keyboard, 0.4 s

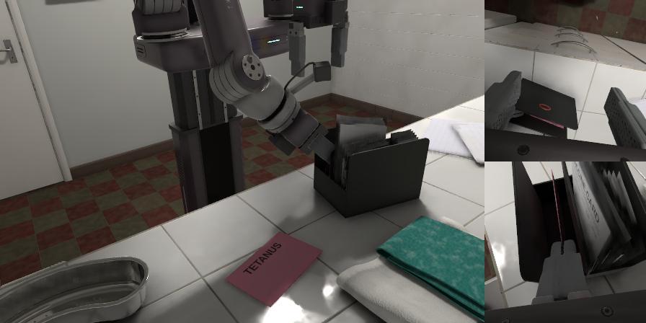R 139 282 562, 69 70 18, 27 -2 -96, 1. L 138 159 713, 0 100 0, 84 0 55, 94. Camera 1332, -3 45 89, 100 6 0

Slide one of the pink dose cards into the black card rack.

R> f3 s1
